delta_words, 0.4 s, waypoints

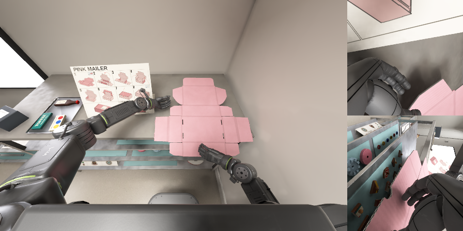R 179 600 238, 1 62 79, -100 -4 5, 50, tips 13 8 105, 18 71 104, 3 71 105, -10 71 102, -23 73 92. L -33 509 540, 92 -12 38, 6 -91 -42, 33, tips 13 -16 104, 18 -62 105, 3 -63 105, -10 -63 102, -24 -65 92. Base. Head 0 52. Camera 1451, 0 79 62, 100 0 0

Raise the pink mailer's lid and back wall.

R near 1 tipaway 0t500499500i501500500m500500500r500500500 L right 2 away 2 close 2t500498500i500502500m500502500r500502500l500502500 B500500500
